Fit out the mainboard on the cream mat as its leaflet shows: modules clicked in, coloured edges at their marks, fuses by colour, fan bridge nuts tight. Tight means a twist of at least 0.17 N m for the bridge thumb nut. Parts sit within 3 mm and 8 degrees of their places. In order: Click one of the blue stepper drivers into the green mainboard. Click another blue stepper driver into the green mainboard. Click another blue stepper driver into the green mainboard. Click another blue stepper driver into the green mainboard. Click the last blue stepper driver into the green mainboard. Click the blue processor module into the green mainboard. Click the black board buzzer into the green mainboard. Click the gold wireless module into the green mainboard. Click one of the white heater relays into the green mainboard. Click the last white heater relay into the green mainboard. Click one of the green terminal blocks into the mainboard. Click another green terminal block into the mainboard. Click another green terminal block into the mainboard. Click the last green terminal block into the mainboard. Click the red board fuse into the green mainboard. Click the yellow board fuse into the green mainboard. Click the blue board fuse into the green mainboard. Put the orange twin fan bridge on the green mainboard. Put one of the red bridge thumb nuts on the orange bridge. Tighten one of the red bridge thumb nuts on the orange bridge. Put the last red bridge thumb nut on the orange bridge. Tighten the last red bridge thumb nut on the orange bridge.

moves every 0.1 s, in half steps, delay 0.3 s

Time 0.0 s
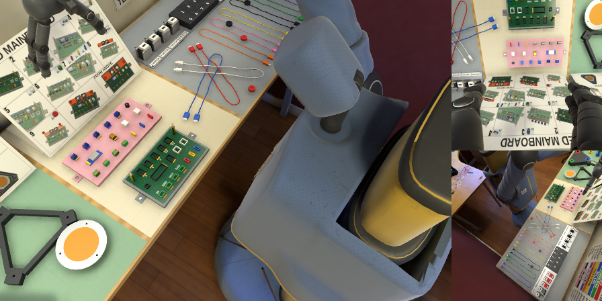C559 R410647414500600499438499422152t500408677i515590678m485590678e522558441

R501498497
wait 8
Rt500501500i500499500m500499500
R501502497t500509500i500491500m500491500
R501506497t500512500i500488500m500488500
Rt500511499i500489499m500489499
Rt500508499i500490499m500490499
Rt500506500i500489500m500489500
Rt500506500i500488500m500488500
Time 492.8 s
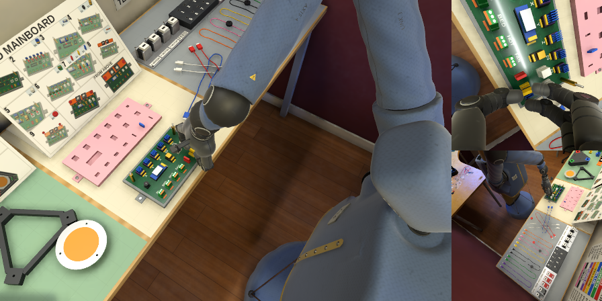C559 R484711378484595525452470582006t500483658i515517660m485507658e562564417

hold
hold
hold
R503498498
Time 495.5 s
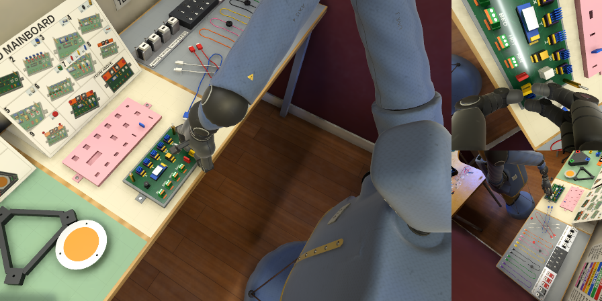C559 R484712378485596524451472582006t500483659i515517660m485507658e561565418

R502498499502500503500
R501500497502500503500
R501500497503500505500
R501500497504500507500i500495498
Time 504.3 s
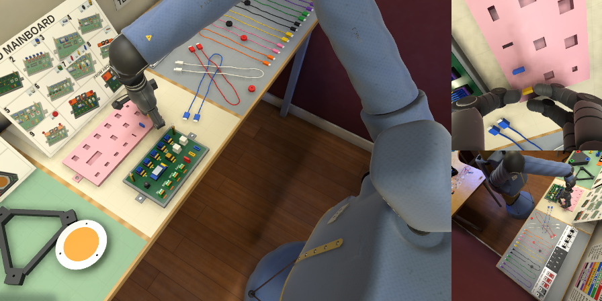C559 R449716413509599513446494584015t500478658i515522660m485511659e541580421

hold
R501498497i500499500
Ri500496500
Rt500501500i500499500
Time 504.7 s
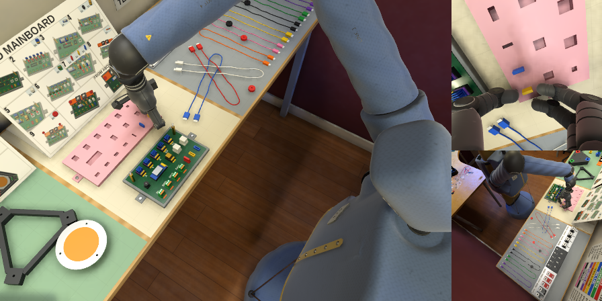C559 R449716413509599513446494584026t500475659i515526660m485520660e541580421

Rt500504499i500499499m500498499
hold
hold
R500498500500502500500
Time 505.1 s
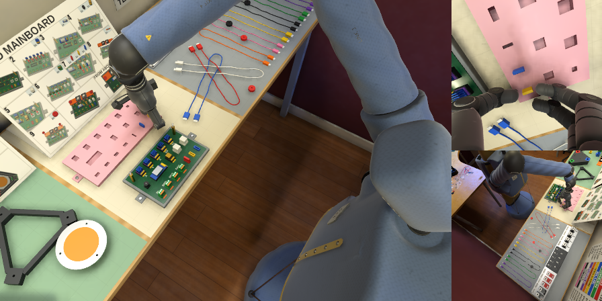C559 R449716413509599513446494584025t500475659i515524660m485521660e541580421

Rt500501501i500498501m500498501
R499498498t500503501i500496501m500496501
Rm500496501
Rt500504500i500495500m500495500
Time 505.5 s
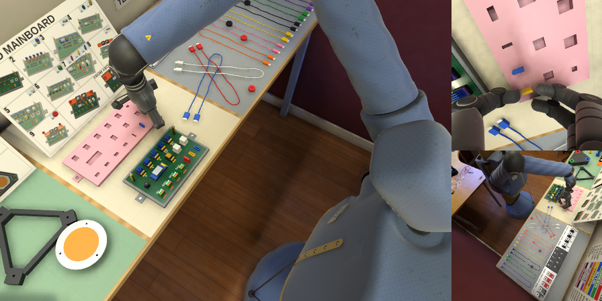C559 R449716413509599513446494584021t500478658i515524659m485519659e541580421

Rt500504500i500499500m500495500
Rt500499500i500501500m500495500
Rm500495500
Rm500495500
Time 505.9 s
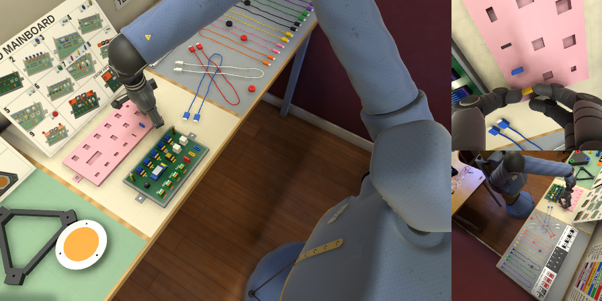C559 R449716413509599513447494584013t500482659i515521660m485514660e541580421

Rt500502499i500498499m500500499
Rt500504498i500497499m500500498
Rt500505498i500496499m500500499
Rt500503499
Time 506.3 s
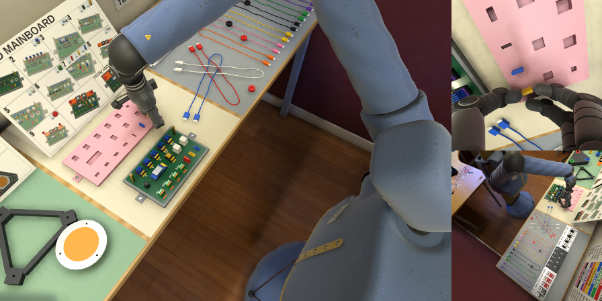C559 R449716413509599513447494584012t500481659i515521660m485508660e541580421

R502492499t500501500i500498500
R502482499i500499500m500501500
R504464495501502502500m500500501
R510444486502502503500t500501500i500498500
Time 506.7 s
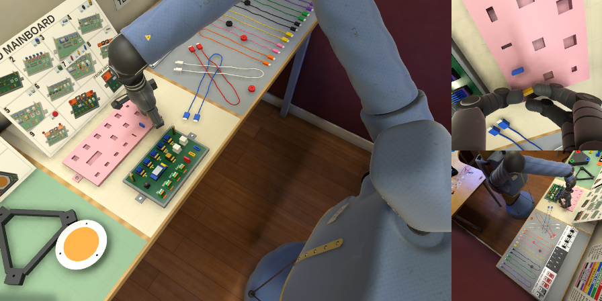C559 R449716413509599513446494584008t500484657i515520659m485508659e541580421

R527436471504500507500
R546438453506500513500e562454494
R562450437508502516500
R570464428510502515500
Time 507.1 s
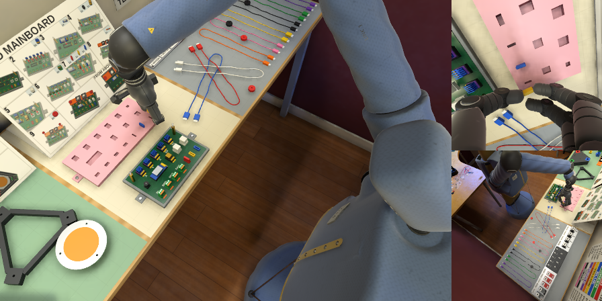C559 R451708412507599514447492585008t500484658i515520660m485509660e545576420

R574482426511502517500
R574496423511502517500
R574508426511504517500e532476487
R572522427510504515500e515480479
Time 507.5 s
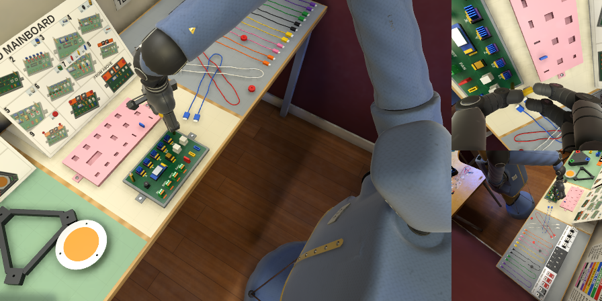C559 R464699398496598520450480584008t500484658i515520660m485509660e559566419

R561534436508502514500e496490482
R546546453506500510500e477502486
R528546473501500506500e470510493
R513536487e475512501
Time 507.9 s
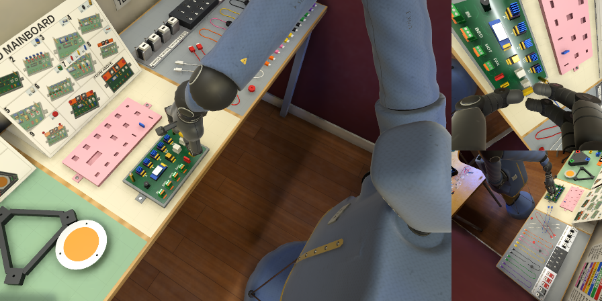C559 R479702383484594528455467583008t500484658i515520660m485509660e566561415

R504520495e484512505
R501508497e492510505
R501498497500500500500e496506505
R501496497e499504506
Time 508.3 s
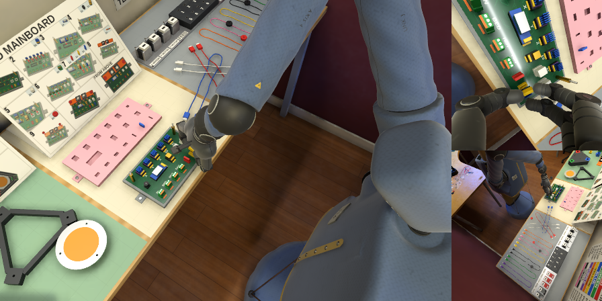C559 R483711378480593530457464583008t500484658i515520660m485509660e561561412

hold
R501500497504500502500
R501500497510498508500
R502502496514498510500i500497499
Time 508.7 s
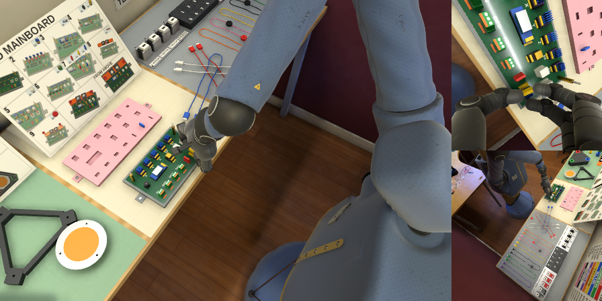C559 R484711378480593530457464583008t500484658i515520660m485509660e560562413

R501502497514500510500
R501502497509500506500
R501500497
R502498499501500502500
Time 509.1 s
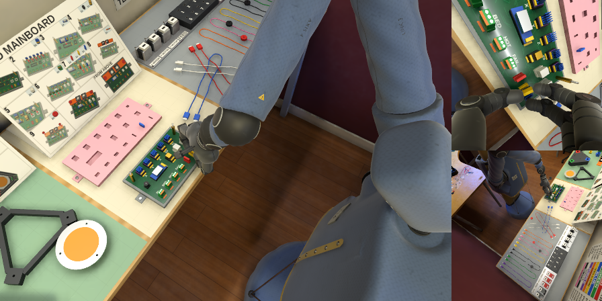C559 R484712378475590536458456580008t500484658i515519660m485509660e558560408

hold
hold
R501500497
R502502499501498502500
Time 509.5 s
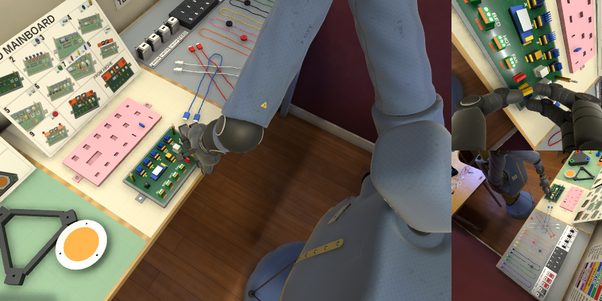C559 R484712378473588539459453578008t500484658i515519660m485509660e556560405

R502502499502498503500
hold
hold
hold
R501500497
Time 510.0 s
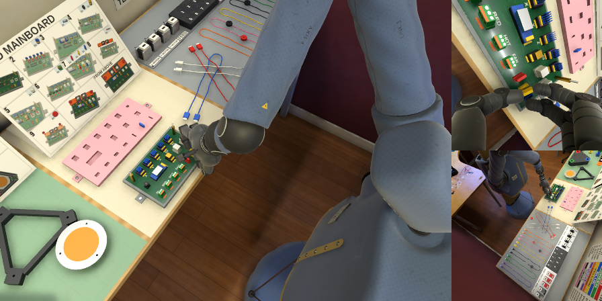C559 R484713378471587539459452578008t500484658i515519660m485509660e556560405

R501502497
hold
R501500497
hold
